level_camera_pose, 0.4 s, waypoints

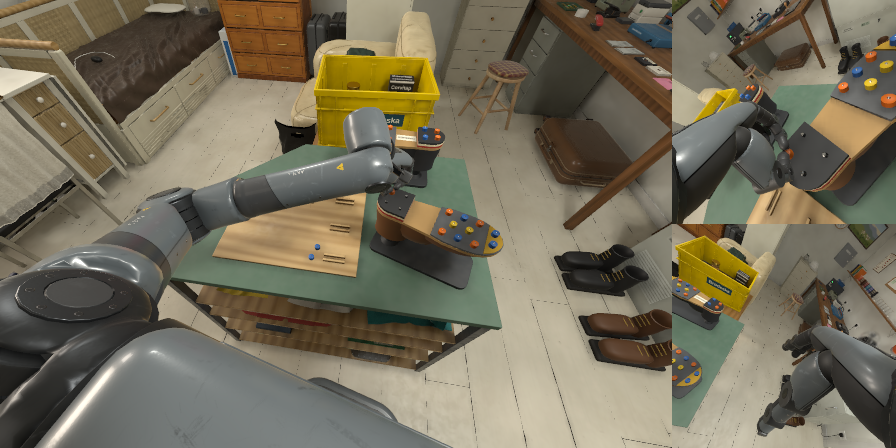R 477 87 230, 0 100 0, 36 0 93, 96, tips 17 -13 122, 29 106 123, 6 107 125, -18 107 121. L 136 450 450, 0 100 1, -69 1 -72, 0, tips 18 -34 107, 24 -53 109, 6 -44 74, -13 -41 66. Base. Head 21 53. Camera 1369, 0 79 61, 100 0 0
R619522307500600500536500593096t500500500i500500500m500500500r500500500 L534612362500600501431501428000t500500500i500500500m500500500r500500500 B500500500 E500500

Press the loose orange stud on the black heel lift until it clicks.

L534615363500600501431500428000t501496499i500503498m500500497r500500498
